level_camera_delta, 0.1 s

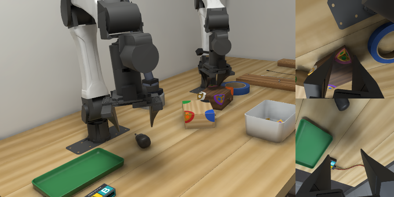R -50 293 661, 6 100 -6, 100 -5 8, 75. L 225 354 1135, 0 100 1, 98 0 19, 45. Camera 407, -2 33 94, 100 7 0

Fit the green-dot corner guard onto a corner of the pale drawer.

R500500500500500500500 L500500500500500500495
